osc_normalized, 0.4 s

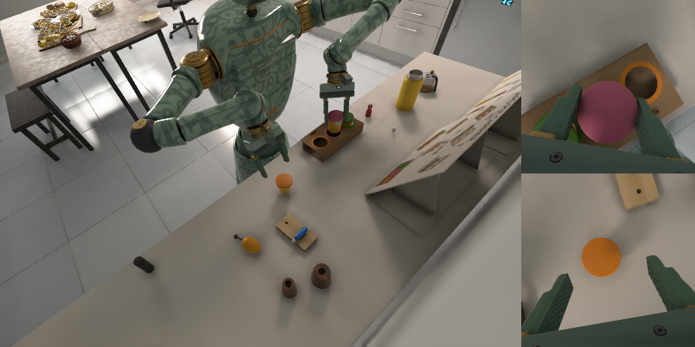R 476 -246 134, 39 -1 -92, 0 -100 1, 80. L 451 61 117, 36 -34 -87, -67 -74 1, 55. Base. Camera 909 -537 762, -55 30 -78, 62 77 -14

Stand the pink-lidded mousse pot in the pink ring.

[0.031, 0.057, -0.114, 0.005, 0.018, 0.046, -0.45, 0.004, -0.003, -0.274, 0.000, 0.000, 0.000, 0.02, 0.000, 0.000, 0.000]
